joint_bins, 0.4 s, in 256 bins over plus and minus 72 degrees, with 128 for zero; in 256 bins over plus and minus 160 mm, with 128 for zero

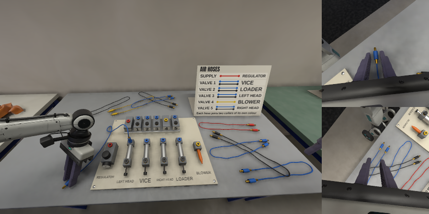R joints 49 103 -43 105 119 -102 68, 271 -462 196, -17 30 -94, 87 50 0, 27. L joints 83 57 -109 111 92 -103 24, 265 353 17, -52 33 -79, 53 85 0, 27. Torso joints 340. Base. Head -1 44. Camera 152 -2 513, 72 -1 -69, -1 -100 0

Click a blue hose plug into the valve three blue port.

128 128 128 128 128 128 128 53 128 128 128 128 128 128 128 1 128 128 128 128 128 128
